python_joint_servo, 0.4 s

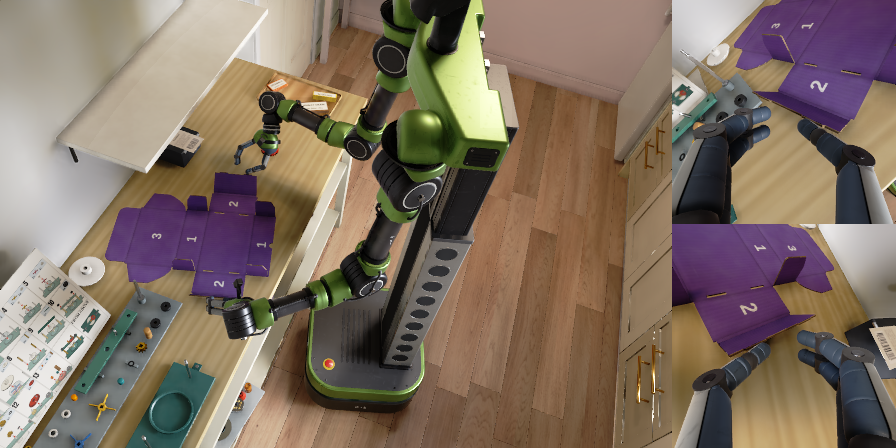R joints 28 3 89 37 -111 -16, 518 -268 943, 62 47 -63, 78 -45 43, 29, tips 0 -24 145, 12 23 147, -12 23 147. L joints 27 2 90 38 -110 -15, 516 258 944, 62 -48 -63, -78 -45 -43, 29, tips 0 24 146, 12 -23 146, -12 -23 146. Torso joints 771. Base. Camera 286 1043 2434, -5 -59 -80, -99 -4 9
right.servo_j([0.481, 0.048, 1.559, 0.647, -1.933, -0.280])
right.gripper.move(0.029)
right.move_thumb(0.000, -0.024, 0.145)
right.move_index(0.012, 0.023, 0.147)
right.move_middle(-0.012, 0.023, 0.147)
left.servo_j([0.464, 0.033, 1.577, 0.659, -1.925, -0.259])
left.gripper.move(0.029)
left.move_thumb(0.000, 0.024, 0.146)
left.move_index(0.012, -0.023, 0.146)
left.move_middle(-0.012, -0.023, 0.146)
torso.move(0.771)
base.move(0.000, 0.000, 0.000)

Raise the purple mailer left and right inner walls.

right.servo_j([0.504, 0.060, 1.475, 0.859, -1.969, -0.127])
right.gripper.move(0.043)
right.move_thumb(0.000, -0.036, 0.148)
left.servo_j([0.486, 0.044, 1.497, 0.865, -1.955, -0.113])
left.gripper.move(0.042)
left.move_thumb(0.000, 0.036, 0.148)
